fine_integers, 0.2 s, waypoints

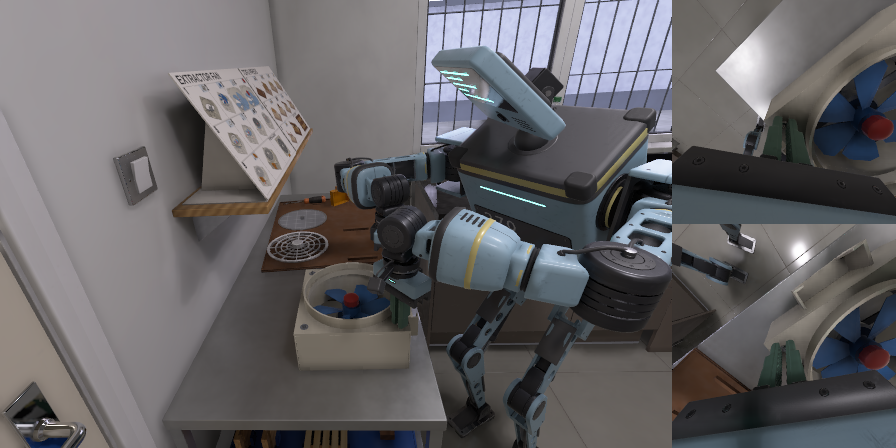R 434 -131 120, 0 0 -100, 81 58 0, 8. L 541 37 120, 0 0 -100, 9 -100 0, 7. Base. Camera 910 456 606, -44 -79 -43, -86 51 -6
43369,-13132,11983,14331,27954,41,775,54097,3745,11983,-31363,-1454,-8,735,0,0,0

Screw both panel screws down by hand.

43357,-13146,11990,20348,23925,40,37,54096,3759,11983,-30843,5744,64,27,4,17,-1
